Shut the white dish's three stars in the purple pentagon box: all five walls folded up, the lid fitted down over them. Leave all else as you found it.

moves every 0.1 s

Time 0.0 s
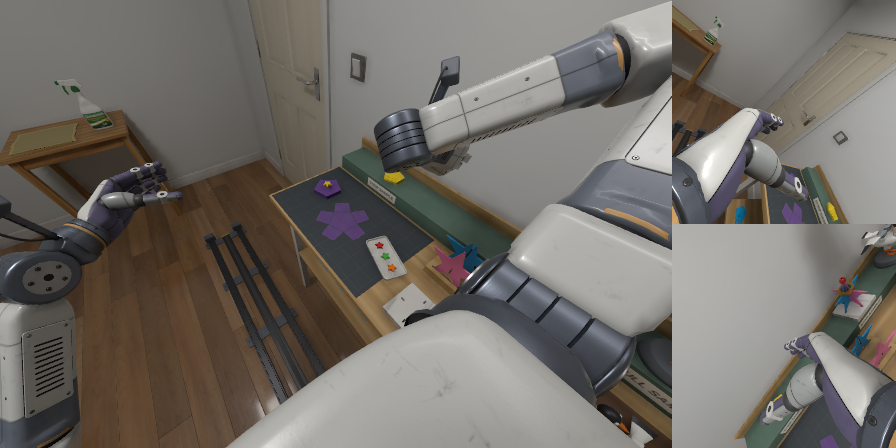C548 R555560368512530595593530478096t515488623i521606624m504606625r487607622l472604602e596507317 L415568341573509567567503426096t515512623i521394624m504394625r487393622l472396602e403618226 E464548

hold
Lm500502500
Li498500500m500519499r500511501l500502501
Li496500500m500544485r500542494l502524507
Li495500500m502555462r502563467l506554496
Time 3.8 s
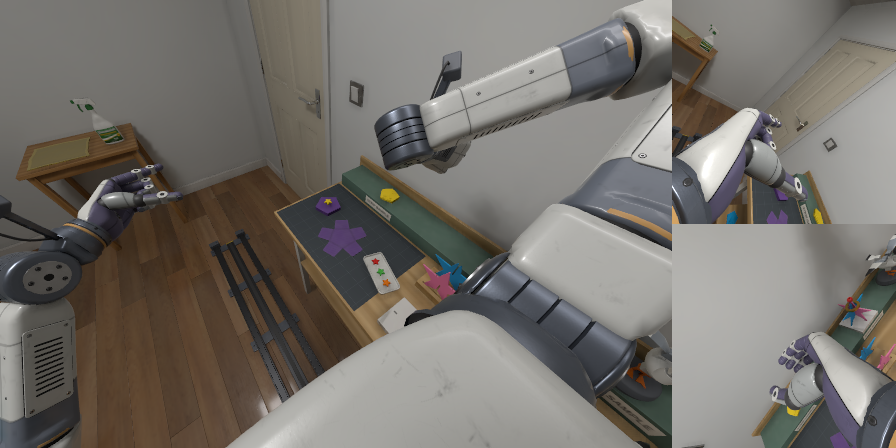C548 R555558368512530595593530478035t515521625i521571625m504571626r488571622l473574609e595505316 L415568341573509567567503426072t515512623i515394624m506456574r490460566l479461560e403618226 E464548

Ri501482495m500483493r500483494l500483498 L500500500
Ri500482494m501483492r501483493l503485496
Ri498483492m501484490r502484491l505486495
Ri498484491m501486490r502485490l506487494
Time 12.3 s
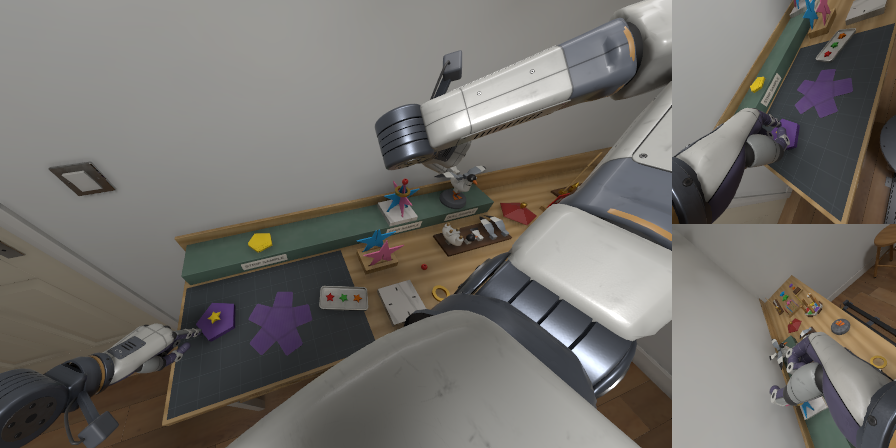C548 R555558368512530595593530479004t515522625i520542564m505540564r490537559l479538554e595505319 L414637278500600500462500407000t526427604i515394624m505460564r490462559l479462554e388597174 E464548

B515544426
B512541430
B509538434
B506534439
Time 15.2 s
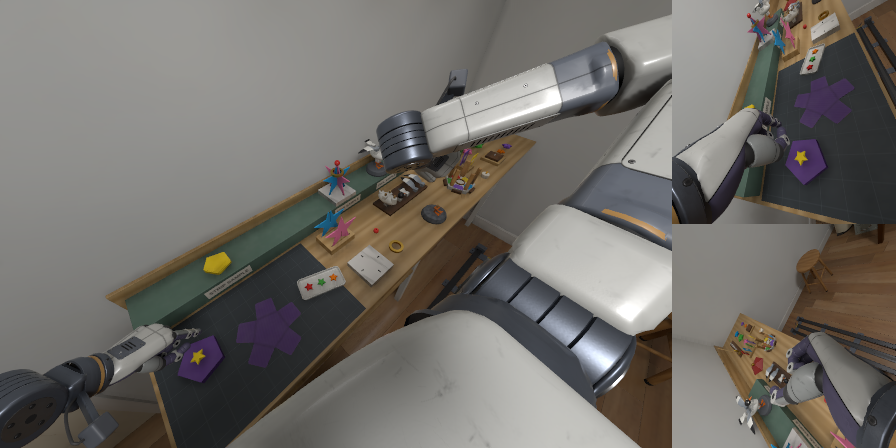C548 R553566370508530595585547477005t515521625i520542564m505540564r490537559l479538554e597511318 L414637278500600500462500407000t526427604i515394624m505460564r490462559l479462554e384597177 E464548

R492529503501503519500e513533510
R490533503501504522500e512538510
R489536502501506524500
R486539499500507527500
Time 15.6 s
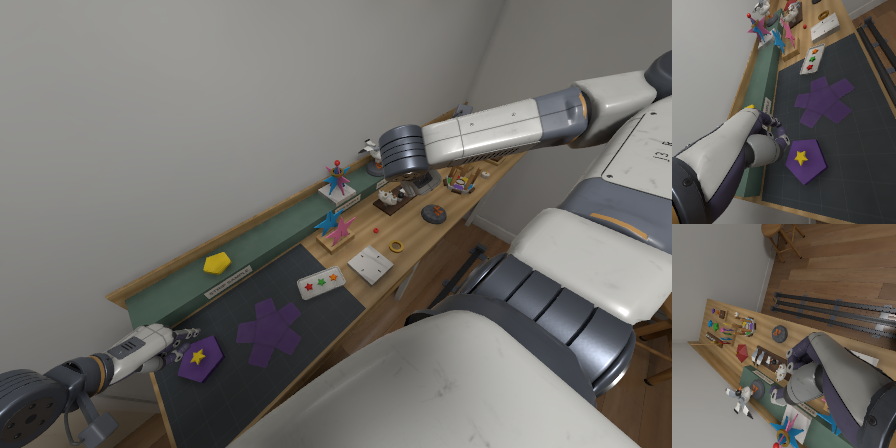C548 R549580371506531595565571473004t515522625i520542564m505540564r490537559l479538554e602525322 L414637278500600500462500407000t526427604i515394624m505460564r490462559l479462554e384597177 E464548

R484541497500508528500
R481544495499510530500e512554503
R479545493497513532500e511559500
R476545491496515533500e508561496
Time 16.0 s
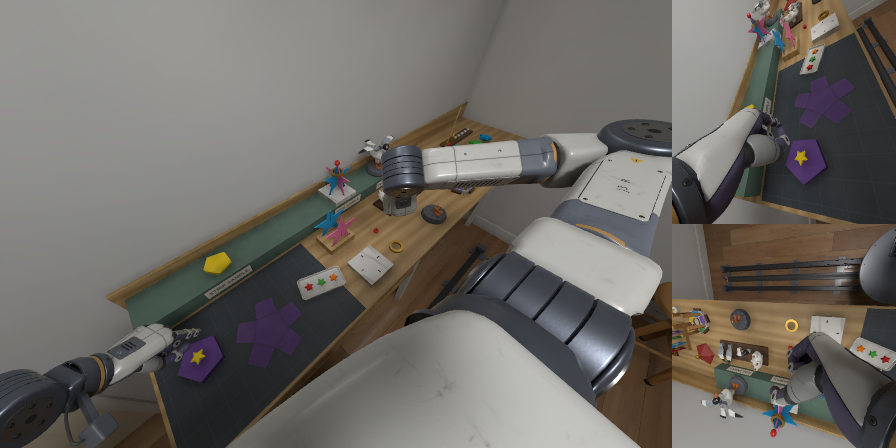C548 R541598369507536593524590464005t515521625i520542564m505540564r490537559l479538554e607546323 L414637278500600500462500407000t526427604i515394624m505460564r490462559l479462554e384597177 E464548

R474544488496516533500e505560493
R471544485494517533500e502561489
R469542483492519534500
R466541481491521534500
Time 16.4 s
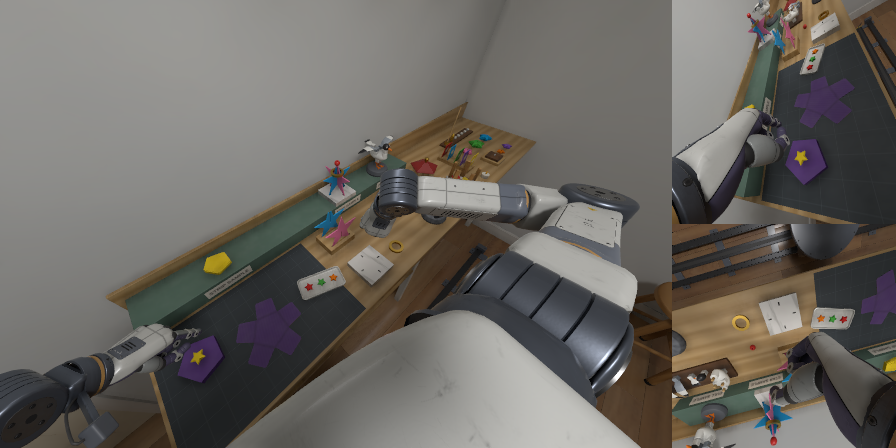C548 R530616362511548587471585457005t515521625i520542564m505540564r490537559l479538554e608571319 L414637278500600500462500407000t526427604i515394624m505460564r490462559l479462554e384597177 E464548

R465537479490522533500
R463534477488523533500
R463530476487523532500
R463526476486524532500
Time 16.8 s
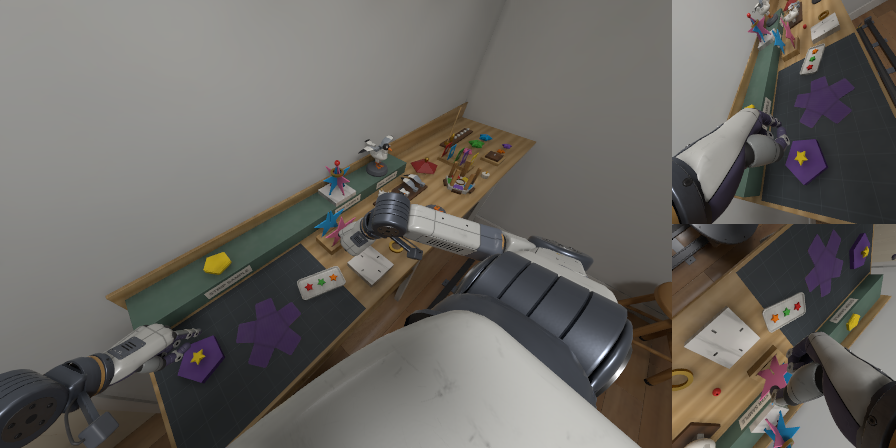C548 R515630352511567573424554463004t515521625i520542564m505540564r490537559l479538554e603595309 L414637278500600500462500407000t526427604i515394624m505460564r490462559l479462554e384597177 E464548

R463522476485524530500
R464518477484523529500
R463514478484522528500e478540462
R465510480484521526500e477534463
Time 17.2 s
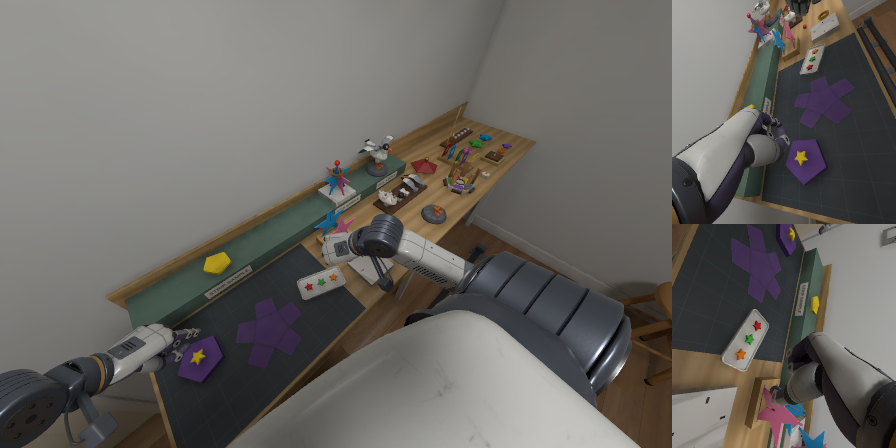C548 R500638343502584554402512485005t515521625i520542564m505540564r490537559l479538554e595614294 L414637278500600500462500407000t526427604i515394624m505460564r490462559l479462554e384597177 E464548

R467507481484521524500e476530463
R469504483484520523500e475526463
R472501485485518521500e476522464
R475499487486516519500e476518466
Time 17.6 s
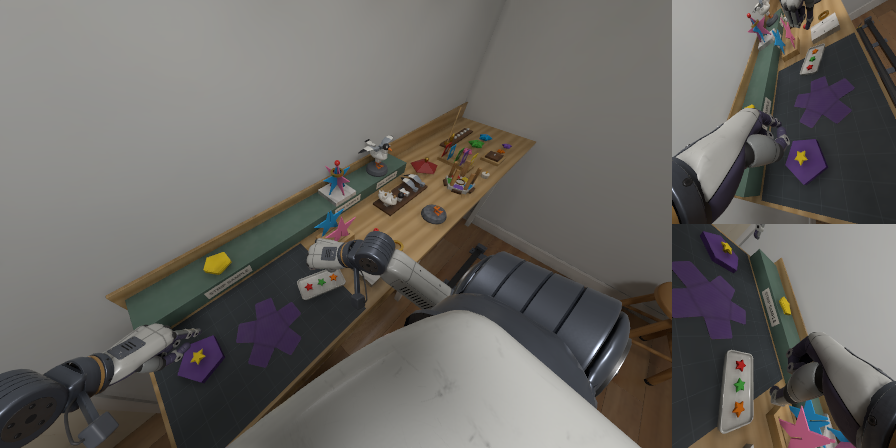C548 R487640335486593535403480513005t515521625i520542564m505540564r490537559l479538554e584625279 L414637278500600500462500407000t526427604i515394624m505460564r490462559l479462554e384597177 E464548

R478498489487515517500e478515470
R480498491489513515500e480512473
R483497492490511514500e481509476
R486497494491509512500e484506479
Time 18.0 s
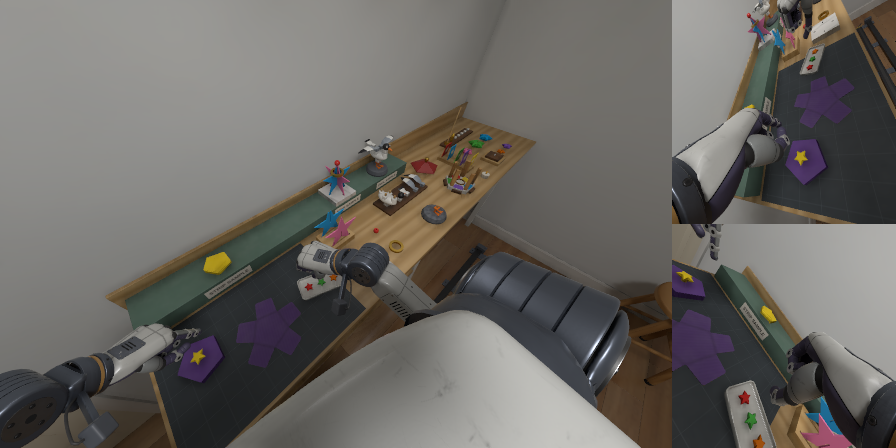C548 R478638331471593524413464534005t515521625i520542564m505540564r490537559l479538554e576630268 L414637278500600500462500407000t526427604i515394624m505460564r490462559l479462554e384597177 E464548

R489497495493508509500e487505483
R491497496494506507500
R494498498496504505500
R497499499
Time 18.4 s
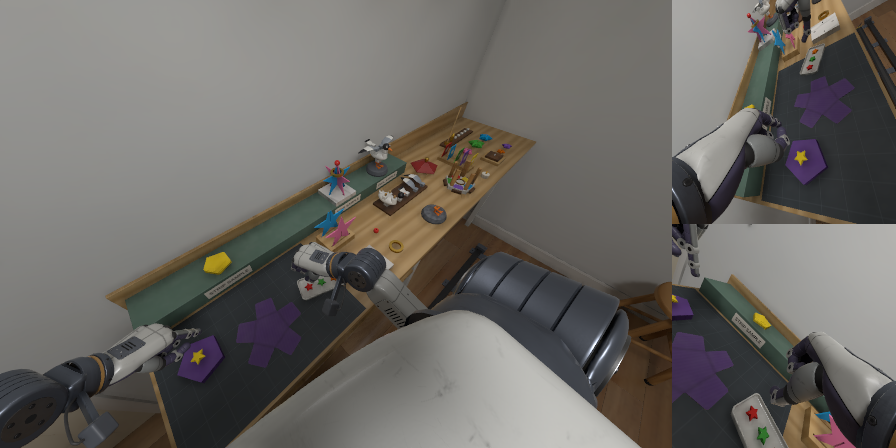C548 R475638329465591519420460544005t515521625i520542564m505540564r490537559l479538554e571632262 L414637278500600500462500407000t526427604i515394624m505460564r490462559l479462554e384597177 E464548

R499500500500501501500
hold
hold
hold
E510504
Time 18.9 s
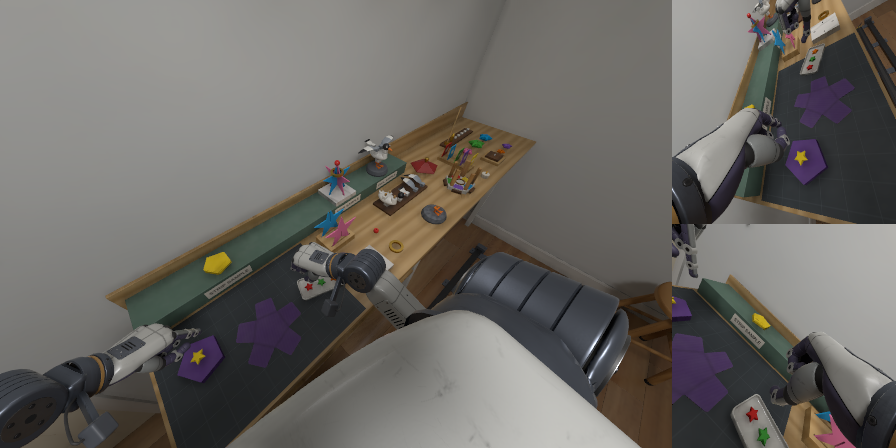C548 R475637329464591520420459544004t515522625i520542564m505540564r490537559l479538554e571632262 L414637278500600500462500407000t526427604i515394624m505460564r490462559l479462554e384597177 E464548

E535514
E569527
E599539
E614545
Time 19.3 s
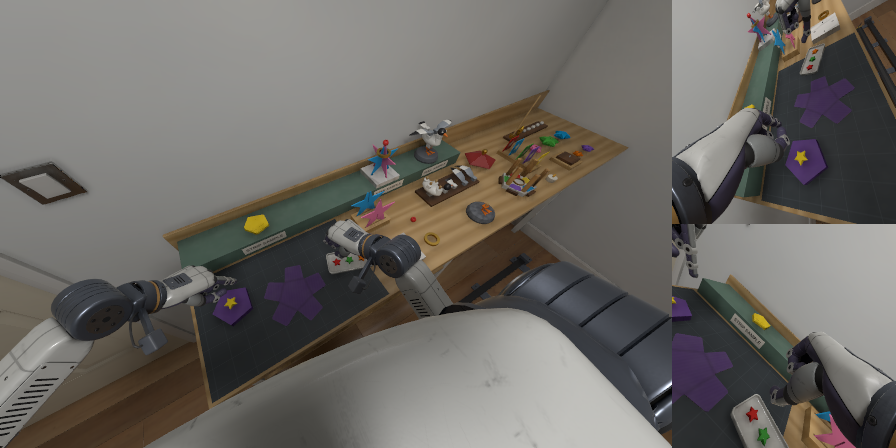C554 R502636334471591529435459564005t515521625i520542564m505540564r490537559l479538554e576630242 L430635301500600500438500421000t526427604i515394624m505460564r490462559l479462554e373595212 E480554

E609543
E583533
hold
hold
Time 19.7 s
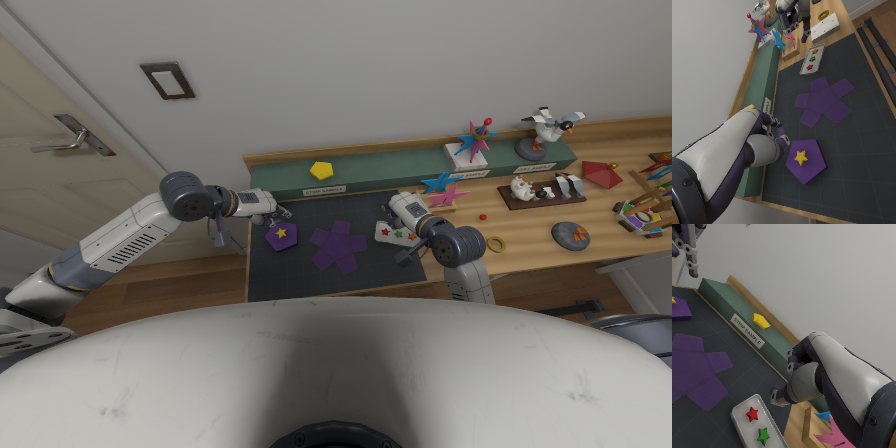C562 R536633329482591537460459582005t515521625i520542564m505540564r490537559l479538554e575628219 L456633322500600500416500446000t526427604i515394624m505460564r490462559l479462554e373593258 E499562

hold
hold
hold
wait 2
R493506499500498500500 L506506495498502501500
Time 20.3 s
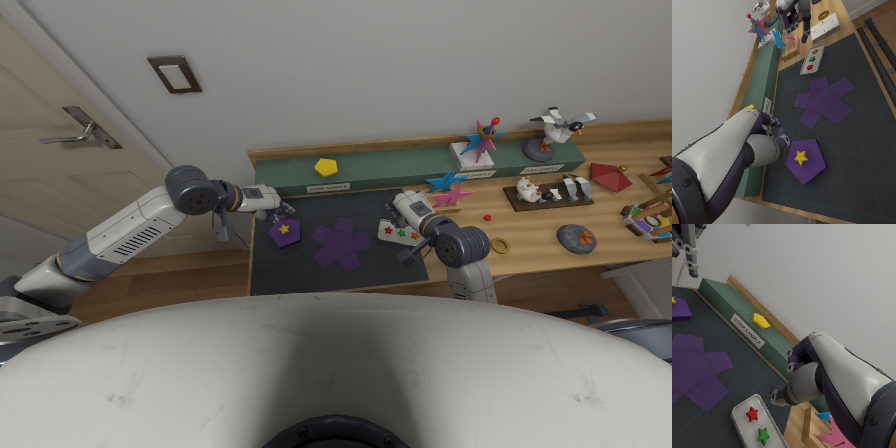C563 R537633329483591537461459583005t515521625i520542564m505540564r490537559l479538554e575628218 L458633323500600500415500448000t526427604i515394624m505460564r490462559l479462554e374593260 E500562

R486512498500496500500 L513512490496505503500
R478521497500493501500 L522520484494507505500
R473526497500492501500 L527525481492509506500
R468531496500491501500 L531530477491511506500
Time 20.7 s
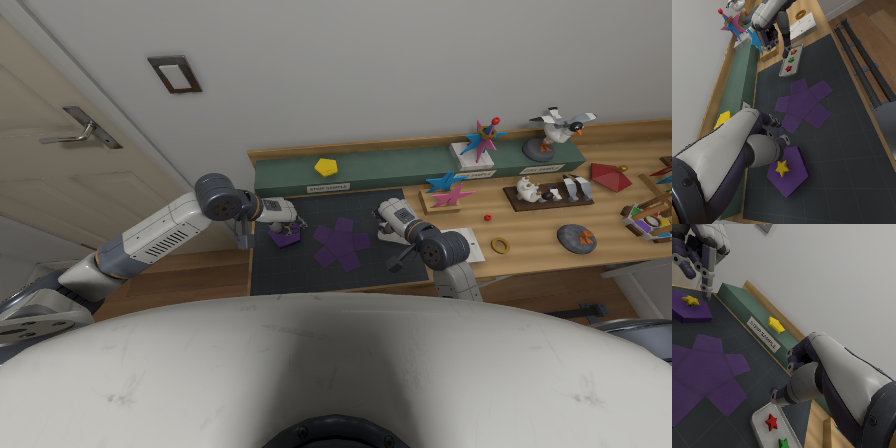C563 R527642328479591535454459578005t515521625i520542564m505540564r490537559l479538554e575628217 L467642316493599491410490458000t526427604i515394624m505460564r490462559l479462554e380600264 E500562

R467531497501490500500 L530530476491511506500
R470531497501491500500 L529530477491510506500
R475530497501492501500 L525530480492509505500
R485525498500495501500 L516526488495505503500
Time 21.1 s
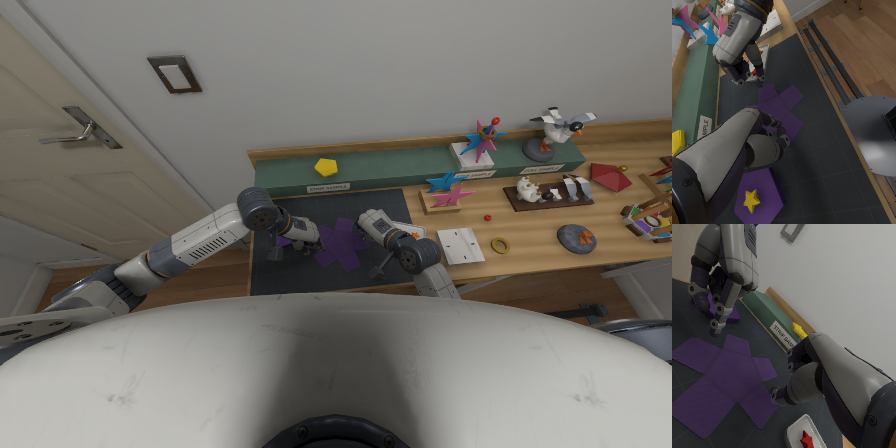C563 R516655326474591533445458572004t515522625i520542564m505540564r490537559l479538554e575628219 L477654307483597481406478472000t526427604i515394624m505460564r490462559l479462554e391609269 E500562

R494520499 L506521495
R499511500 L501512499500500500500
hold
hold
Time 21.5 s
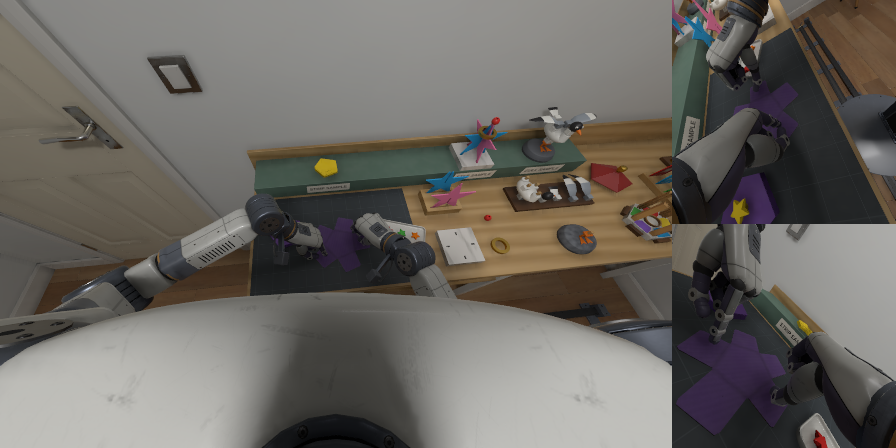C563 R515659326474591533444458571005t515521625i520542564m505540564r490537559l479538554e576628220 L478658306483597480406478473000t526427604i515394624m505460564r490462559l479462554e393611269 E500562

hold
R500503500 L500503500
R499507499 L499507500
R499508499 L499509500
R500507499 L499508500
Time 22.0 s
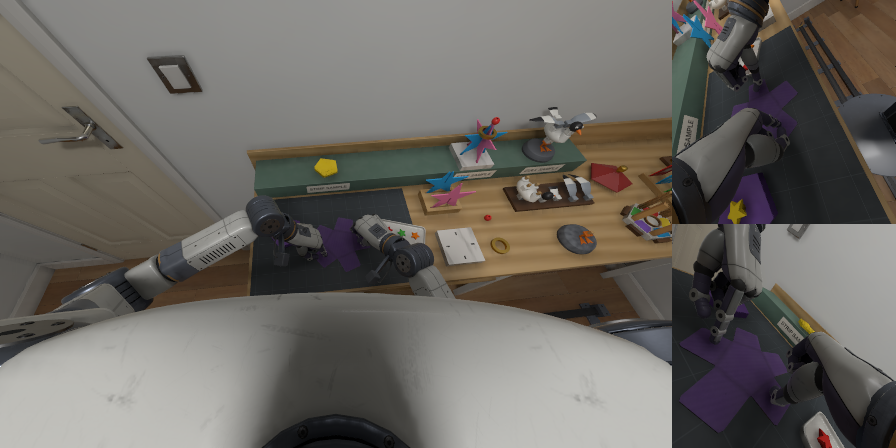C563 R515661326474591533444458572005t515521625i520542564m505540564r490537559l479538554e577628220 L478660306483597480406478473000t526427604i515394624m505460564r490462559l479462554e393611268 E500562

R500503498 L498505499
R498502494 L496503499
R496502489 L493501500
R495501485e493497484 L490501500
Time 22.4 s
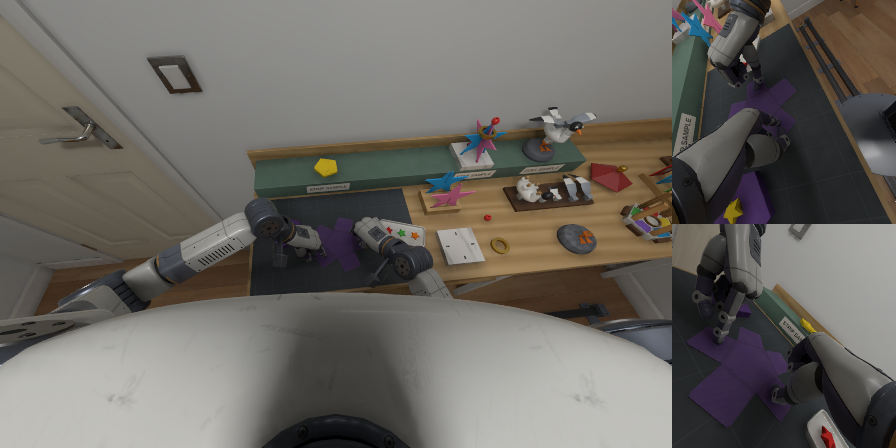C563 R514661324474591533444458571002t514524624i520542564m505540564r490537559l479538554e576628218 L476662306483597480406478473000t526427604i515393623m505460564r490462559l479462554e392611267 E500562

R494501483 L489501499
R494501483 L489501499
R495501486 L491501500
R496501491 L495500500
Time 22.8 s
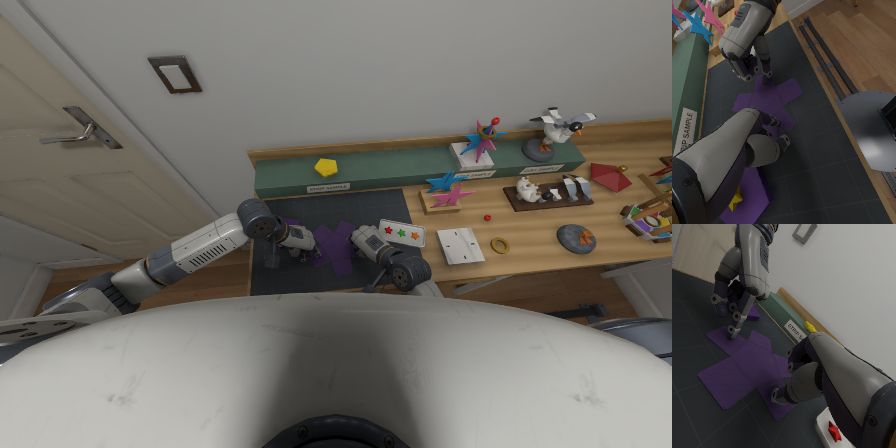C562 R512661318474591533444458571002t515524624i520542564m505540564r490537559l479538554e574626212 L472662306483597481406478473000t526427604i516393623m505460564r490462559l479462554e389609266 E500562

R498499496 L498497500
R499496498 L499494500
R500492500 L500490500
R500489500 L500489500
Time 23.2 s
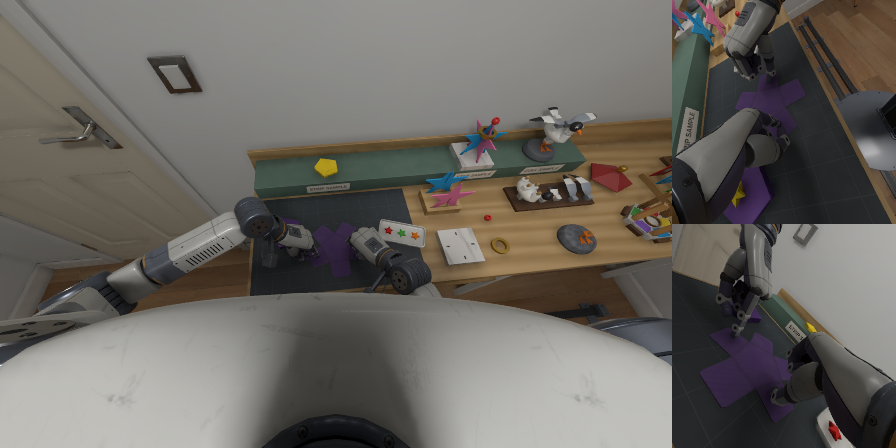C563 R512660316474591533444458572004t515522625i520542564m505540564r490537559l479538554e573626210 L472660305483597480406478473000t526427604i515394624m505460564r490462559l479462554e388608266 E500562

L500492500
R500497500
hold
hold
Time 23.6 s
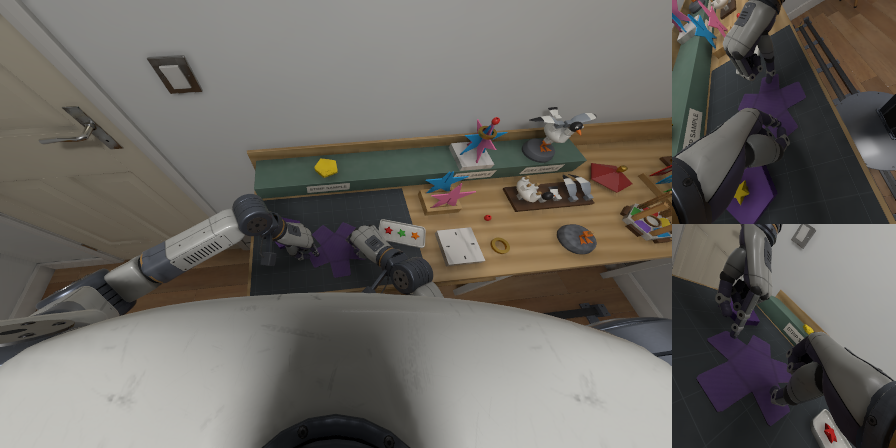C563 R512658316474591533444458572005t515521625i520542564m505540564r490537559l479538554e573626210 L472658306483597480406478473000t526427604i515394624m505460564r490462559l479462554e388607266 E500562

R499489498 L501492501
R497481493499501502500e500498495 L503484503
R491483478495503507500e500492482 L514484511500496500500
R486494462491505512500e502485469 L524492520500493500500
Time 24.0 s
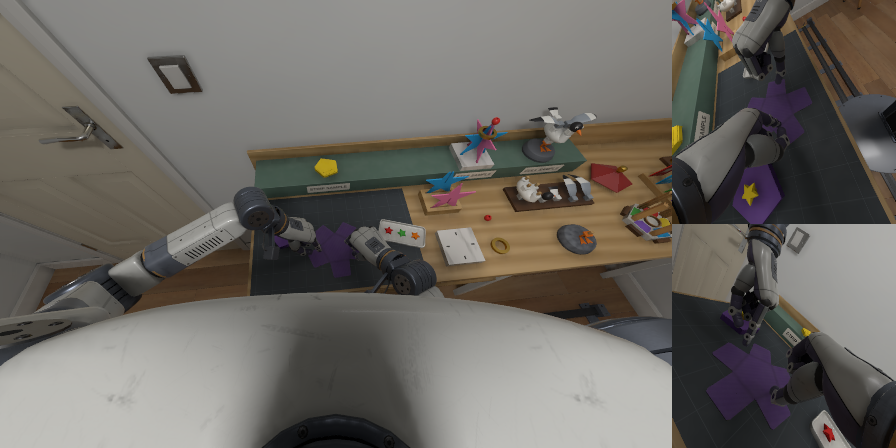C563 R509653310469590530449458575005t515521625i520542564m505540564r490537559l479538554e573625207 L475653308484597480407478470000t526427604i515394624m505460564r490462559l479462554e390608269 E500562

R483501453490507514500e502480462 L528502525500492500500
R483505456491506514500e500480464 L523510523500493500500
R488512471494504509500e500486477 L512515516
R495518488497502504500e502495493 L502516508
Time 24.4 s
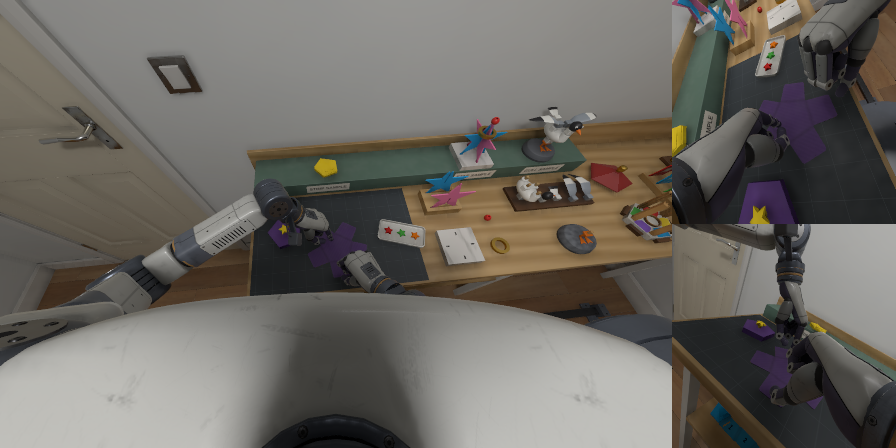C562 R503655296457587523461459583004t515521625i520542564m505540564r490537559l479538554e572617194 L482657317485596478410478463000t526427604i515394624m505460564r490462559l479462554e399612275 E500562

R499514498499500501500e504500502 L498511503
R500506500e503501502
hold
hold
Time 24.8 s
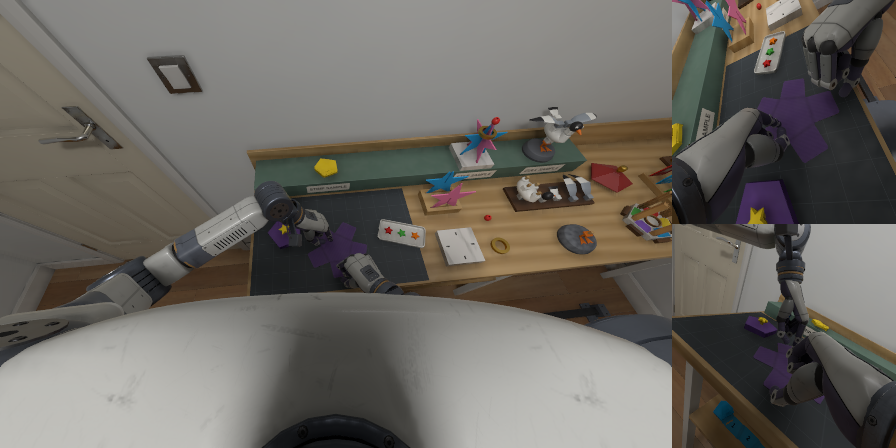C563 R503658295457587523461459583005t515521625i520542564m505540564r490537559l479538554e573617194 L482658317485597479410478463000t526427604i515394624m505460564r490462559l479462554e399612274 E500562

hold
L500504500
R500500500 L500507500
L501508500
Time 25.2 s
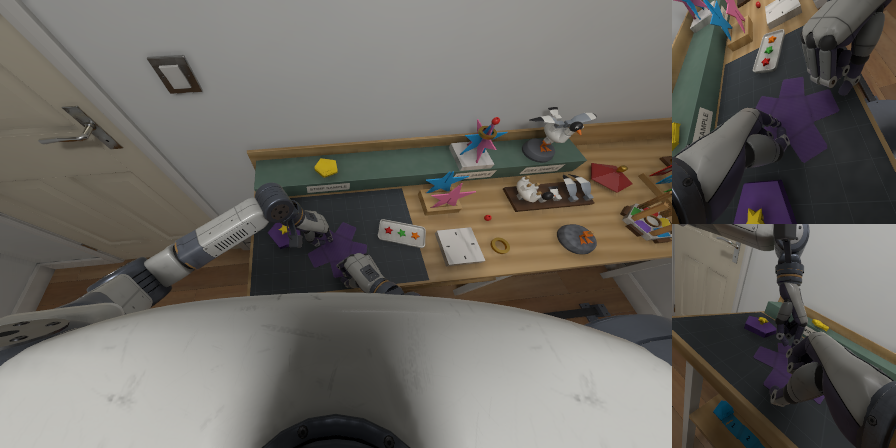C563 R503658295457587522461459583005t515521625i520542564m505540564r490537559l479538554e574617194 L482660317485597479410478463000t526427604i515394624m505460564r490462559l479462554e400613274 E500562

L501507500
L500507500
L499506500
L499505500
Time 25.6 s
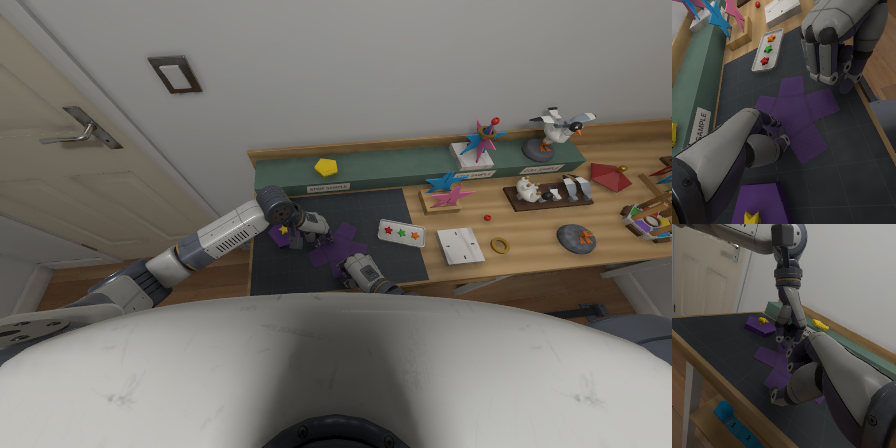C562 R503658295457587523461459583004t515521625i520542564m505540564r490537559l479538554e574617194 L483662317486597479410479463000t526427604i515394624m505460564r490462559l479462554e400613274 E500562

hold
hold
R499507504
R498512507
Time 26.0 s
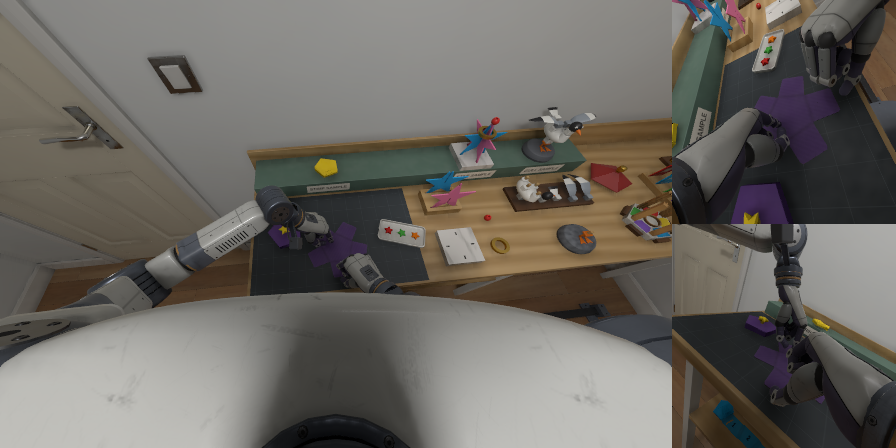C562 R503660296457587522461459583005t515521625i520542564m505540564r490537559l479538554e574617195 L483662317487597480409480463000t526427604i515395624m505460564r490462559l479462554e400613273 E500562

R499511506
R500507504
R500503503
R499503504
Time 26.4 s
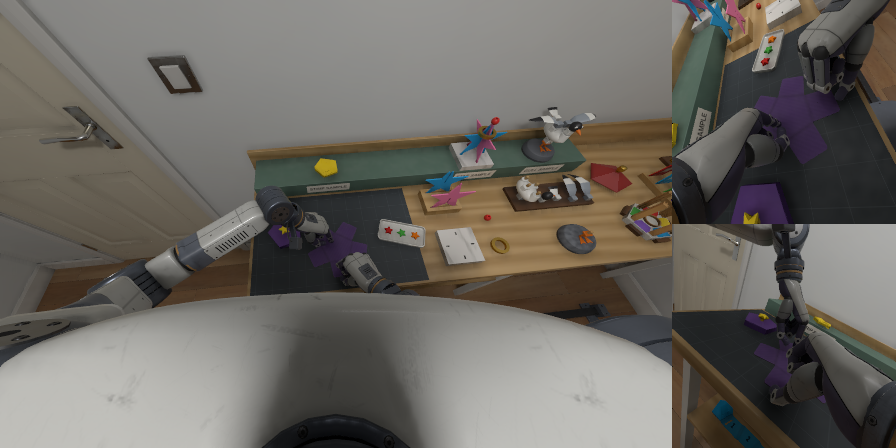C562 R502662298457587523461459583004t516522624i520542564m505540564r490537559l479538554e574619197 L483662317487597480409480463000t526427604i515394624m505460564r490462559l479462554e400613273 E500562

R499502507
R499501509
R499498508
R499495505 L499504500
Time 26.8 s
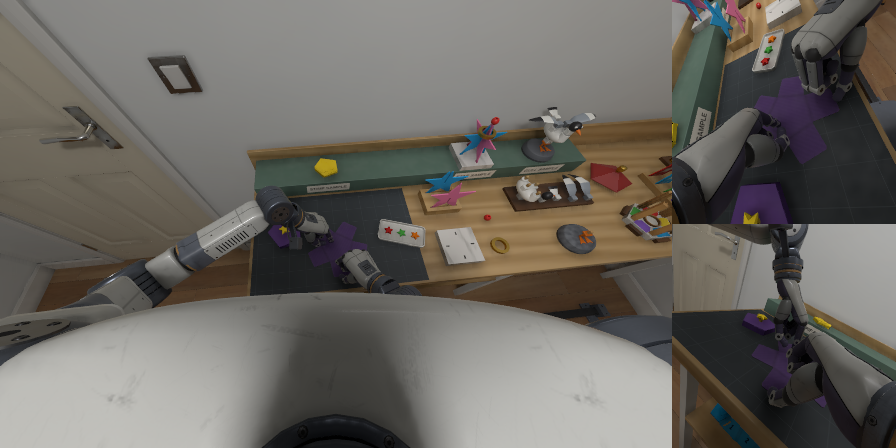C562 R502661300457588522461460583008t517518625i520542564m505540564r490537559l479538554e573620199 L483662317487597480409480463000t526427604i515394623m505460564r490462559l479462554e400613273 E500562

R499491504502501499500
R499488504504501498500
R498485505506501497500
R498484507508501495500
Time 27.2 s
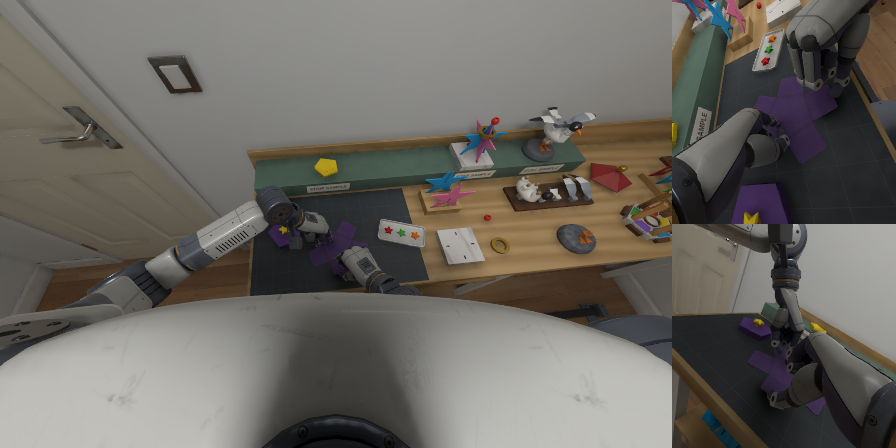C562 R502656301460588527460457581010t516516625i520542564m505540564r490537559l479538554e570620197 L483662317487597480410480462000t526427604i514393623m505460564r490462559l479462554e399613273 E500562

R496483510510501494500
R495483513510501493500
R495486518510500494500
R495491523510500494500
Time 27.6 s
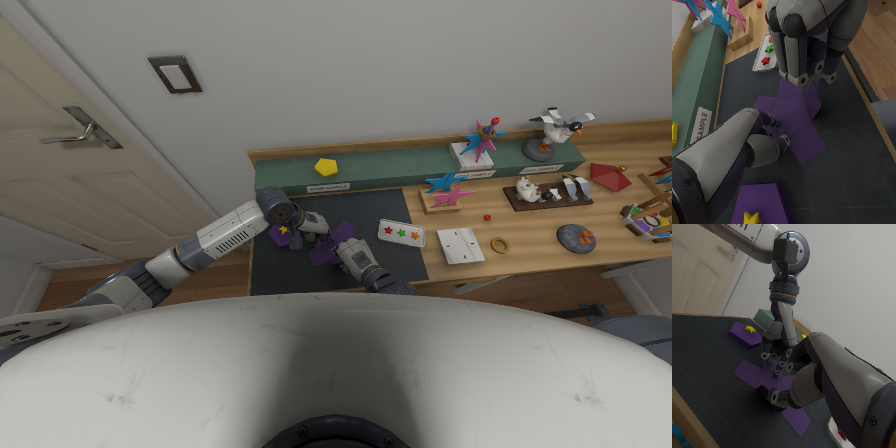C562 R500650307468586539457450575006t516519625i520542564m505540564r490537559l479538554e564620197 L483662318487597480410480462000t526427604i514392623m505460564r490462559l479462554e400613273 E500562

R495499524508500496500
R495507522505500497500
R496512518
R498513514
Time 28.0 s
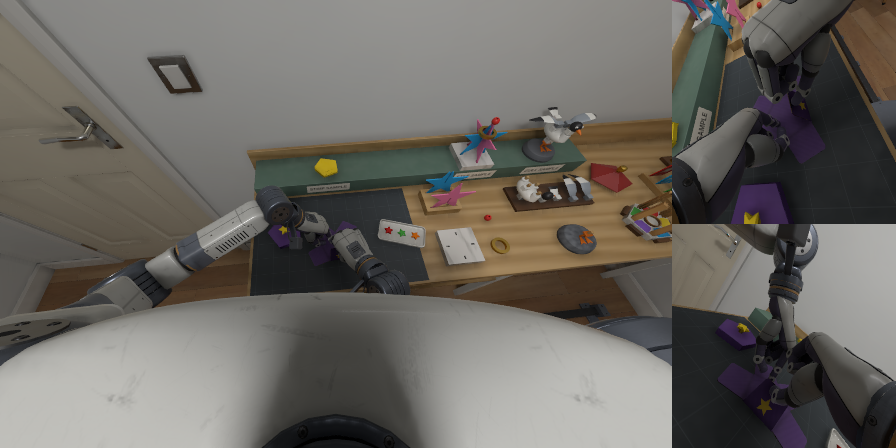C562 R499653315471585544455447572005t515521625i520542564m505540564r490537559l479538554e561624203 L483662317487597480410480462000t526427604i514393623m505460564r490462559l479462554e400613273 E500562

R499514508
R500514504
R500513502
R500511501
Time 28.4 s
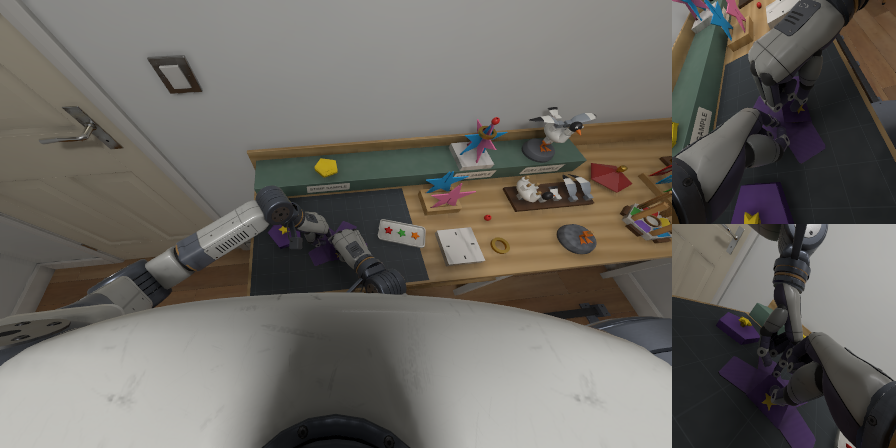C562 R499658317471585544455447572004t515522624i520542564m505540564r490537559l479538554e562626206 L483662317487597480410480462000t526427604i514393623m505460564r490462559l479462554e400613273 E500562

R500509500
R500506499
hold
R500502500
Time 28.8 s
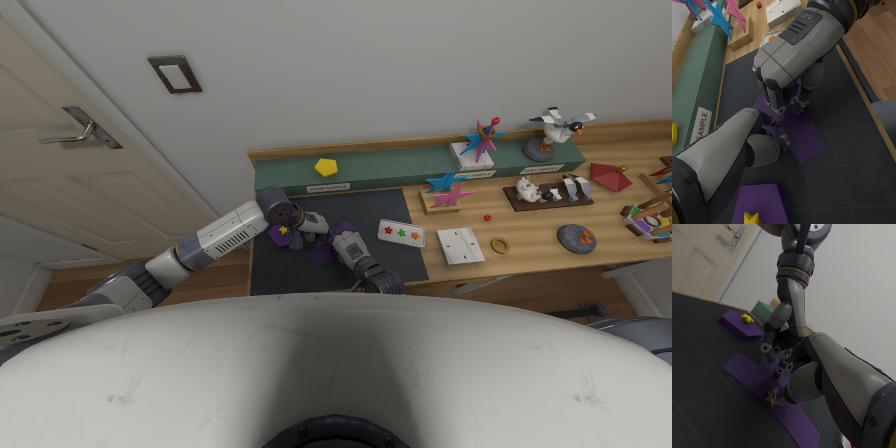C562 R499660316471585544455447572003t515522624i520542564m505540564r490537559l479538554e563626206 L483662317487597480410480462000t526427604i514393623m505460564r490462559l479462554e400613273 E500562

hold
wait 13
R500500500
R500496499
R500490497
